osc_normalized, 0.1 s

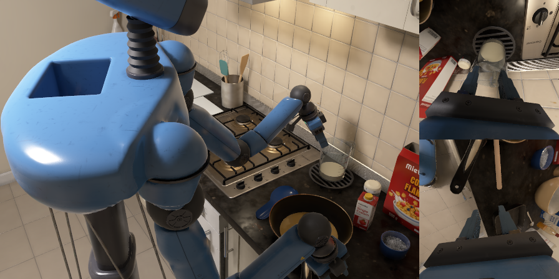R 473 -151 185, 39 10 -91, 82 40 40, 42. L 632 464 194, 46 -4 -89, -3 100 -6, 44. Base. Camera 108 -810 1066, 6 84 -55, 100 -8 -2

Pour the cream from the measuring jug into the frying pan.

[0.000, 0.000, 0.000, 0.000, 0.000, 0.000, 0.10, 0.073, 0.115, -0.003, -0.007, -0.021, -0.082, 0.06, 0.000, 0.000, 0.000]
